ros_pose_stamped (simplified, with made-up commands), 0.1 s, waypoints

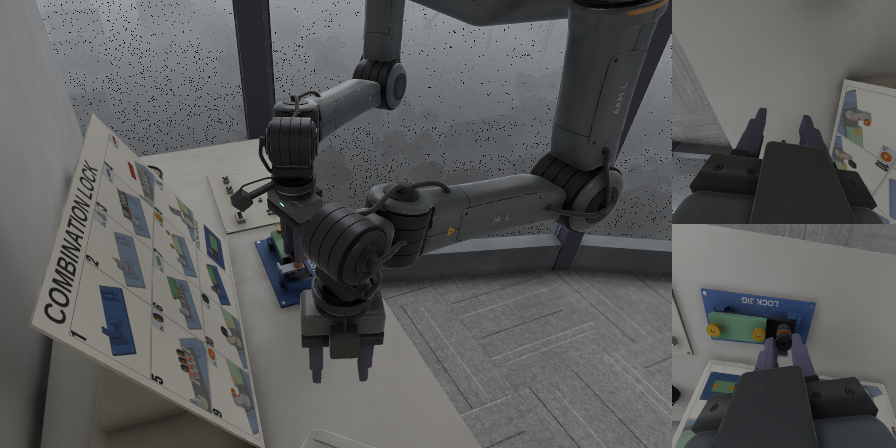R 322 42 81, 0 0 -100, -30 95 0, 23. L 347 300 90, 0 0 -100, 95 -32 0, 49. Base. Camera 495 633 595, -31 -74 -60, -93 37 2
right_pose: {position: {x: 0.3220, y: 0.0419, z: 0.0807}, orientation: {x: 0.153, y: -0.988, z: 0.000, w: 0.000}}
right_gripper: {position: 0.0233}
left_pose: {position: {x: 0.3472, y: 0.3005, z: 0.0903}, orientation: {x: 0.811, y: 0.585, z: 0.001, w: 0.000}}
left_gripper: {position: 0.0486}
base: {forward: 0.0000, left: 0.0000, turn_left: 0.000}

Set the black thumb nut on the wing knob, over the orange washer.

right_pose: {position: {x: 0.3233, y: 0.0426, z: 0.0747}, orientation: {x: 0.145, y: -0.989, z: -0.001, w: 0.000}}
right_gripper: {position: 0.0173}
left_pose: {position: {x: 0.3470, y: 0.3006, z: 0.0904}, orientation: {x: 0.811, y: 0.585, z: 0.001, w: 0.000}}
base: {forward: 0.0000, left: 0.0005, turn_left: 0.000}
